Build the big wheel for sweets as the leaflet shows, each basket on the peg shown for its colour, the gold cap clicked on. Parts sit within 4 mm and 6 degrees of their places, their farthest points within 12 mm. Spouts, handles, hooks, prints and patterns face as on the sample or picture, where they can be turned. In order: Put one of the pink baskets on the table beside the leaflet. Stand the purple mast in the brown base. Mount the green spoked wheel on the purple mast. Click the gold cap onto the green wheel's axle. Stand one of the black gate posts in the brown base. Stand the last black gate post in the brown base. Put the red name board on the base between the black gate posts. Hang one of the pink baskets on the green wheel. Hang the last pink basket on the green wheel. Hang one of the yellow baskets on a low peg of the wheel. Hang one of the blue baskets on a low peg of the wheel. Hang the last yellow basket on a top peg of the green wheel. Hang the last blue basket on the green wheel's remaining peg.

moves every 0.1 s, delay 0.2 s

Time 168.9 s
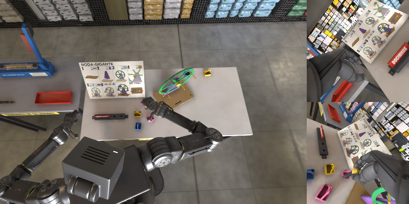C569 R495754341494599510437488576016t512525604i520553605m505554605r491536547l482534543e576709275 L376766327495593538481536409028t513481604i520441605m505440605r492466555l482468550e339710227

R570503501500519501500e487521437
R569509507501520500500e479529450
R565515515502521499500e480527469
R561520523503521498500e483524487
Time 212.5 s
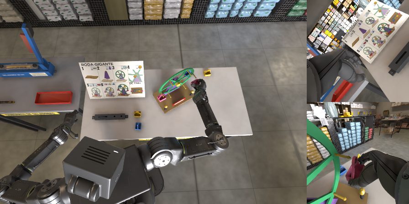C569 R575760387465572560586498552047t513509605i520568605m505568605r492535547l482534543e576708277 L377766327495593537481536409028t513481604i520441605m505440605r492466555l482468550e339711227

R500499499
hold
Rt501513499m500492498r500501500l500501500
R499498499
R498498499
hold
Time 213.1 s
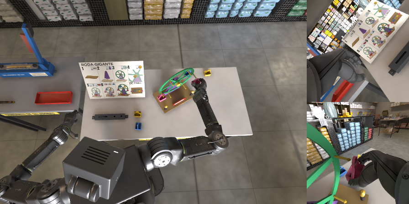C569 R575760387465572561586498551047t513509605i520568605m505568605r492535547l481535543e576708277 L376766327495593537481536409028t513481604i520441605m505440605r492466555l482468550e339711227

hold
hold
R499499499498499500500
R498499499497499500500
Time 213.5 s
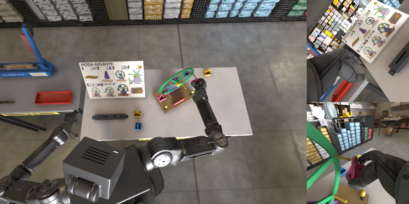C569 R575760388465572561586498551047t513509605i520568605m505567605r492536547l481535543e576709277 L376766327495593537481536409028t513481604i520441605m505440605r492466555l482468550e339711227

R497499501497499500500
R496498504
R494498508
R493498510
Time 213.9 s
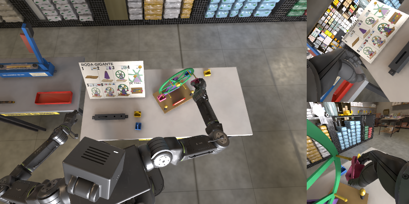C569 R574760388465573558585500552047t513509605i520568605m505567605r492536547l481535543e577706279 L377766327495593537481536409028t513481604i520441605m505440605r492466555l482468550e339711227

R492498511
R493498510
R495499507
hold
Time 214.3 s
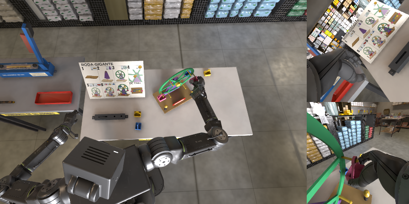C569 R572760392465574558585500552047t513509605i520568605m505567605r492536547l481535543e576706282 L376766327495593537481536409028t513481604i520441605m505440605r492466555l482468550e339711227

hold
R499499499
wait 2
Rt500510499i500497500m500494498
Rt500503500i500499500m500498500
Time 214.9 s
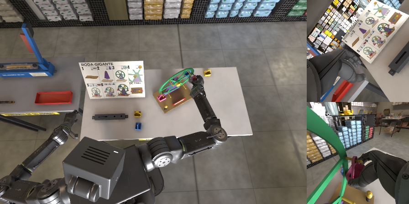C569 R571760393465574558585500552047t513509605i520568605m505567605r492536547l481535543e575707284 L377766327495593537481536409028t513481604i520441605m505440605r492466555l482468550e339711227

Rt500499500i500501500m500501500
Rt500499500i500501500m500501500
Rt500498500i500502500m500502500
Rt500498500i500503500m500502500
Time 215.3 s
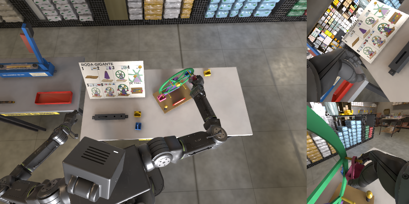C569 R571760393465574558585500552049t513507605i520569605m506569605r492536547l481535543e575707284 L376766327495593537481536409028t513481604i520441605m505440605r492466555l482468550e339711227

Rt500497500i500503500m500503500
Rt500499500i500503500m500503500r500499502l500500501
Rr500499503l501498504
Rl500499503
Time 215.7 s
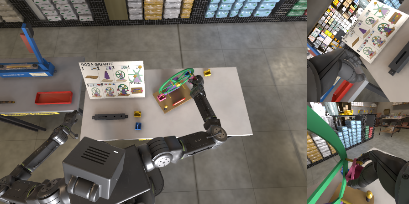C569 R571760393465574558585500552055t513505605i520572605m506571605r492536547l481535543e575707284 L376766327495593537481536409028t513481604i520441605m505440605r492466555l482468550e339711227

Rr500499505l501498504
Rt499501500l500500502
Rr500499504
Rl500500501
